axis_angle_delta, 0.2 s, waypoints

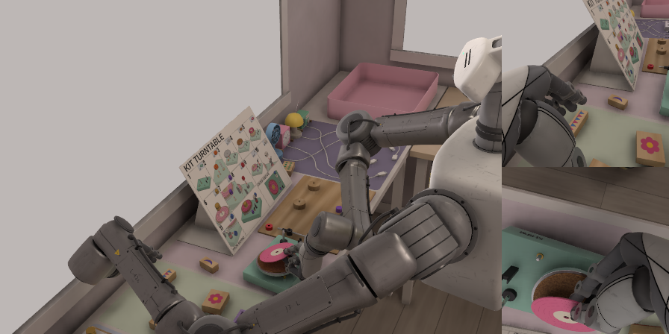R 505 13 98, 92 -22 -34, -32 13 -94, 0, tips 17 43 135, 26 56 136, 7 59 135, -11 46 60. L 676 313 166, -29 -42 -86, -74 67 -8, 104, tips 9 10 133, 25 -112 135, 7 -113 135, -11 -113 131. Base. Camera -202 1037 1114, 53 -67 -51, -80 -60 -5

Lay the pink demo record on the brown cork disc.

right position: 0.1 -0.1 -0.4; rotation: 0.84 -0.45 -0.30 3.7; thumb: -0.1 0.7 -0.2; index: -0.1 -0.5 -0.2; middle: 0.0 -0.2 -0.1; ring: 0.0 0.0 0.2
left position: 0.0 0.0 0.0; rotation: 0.98 0.20 -0.03 0.1
base: 0.0 0.0 0.0
